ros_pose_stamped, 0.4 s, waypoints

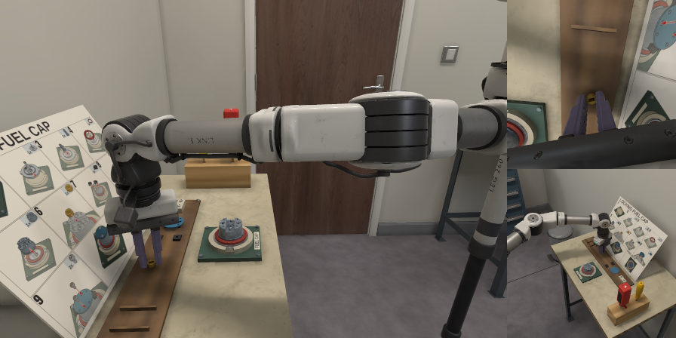R 898 124 34, -1 1 -100, 92 39 0, 15. Camera 681 565 385, 6 -93 -37, -100 -6 -1
pose: {position: {x: 0.8977, y: 0.1236, z: 0.0336}, orientation: {x: -0.550, y: -0.835, z: -0.001, w: 0.004}}
gripper: {position: 0.0147}

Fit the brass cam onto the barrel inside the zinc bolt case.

pose: {position: {x: 0.8756, y: 0.1069, z: 0.0864}, orientation: {x: -0.676, y: -0.737, z: 0.006, w: 0.012}}
gripper: {position: 0.0116}
